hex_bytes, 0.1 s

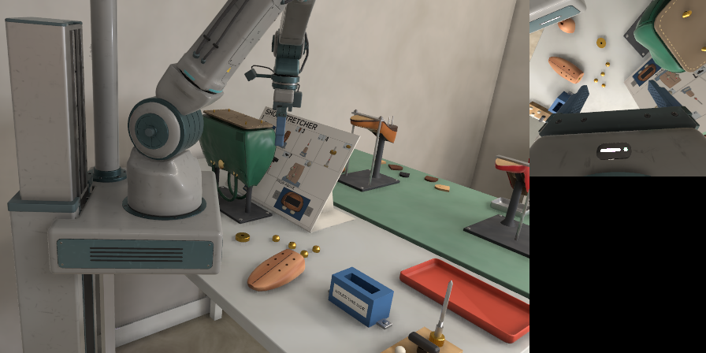R 64 282 1161, 1 100 0, 6 0 100, 110. Base. Camera 555, 3 32 95, 100 -9 0

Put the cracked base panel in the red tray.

8DA8B074B7F57FAA01000800800800
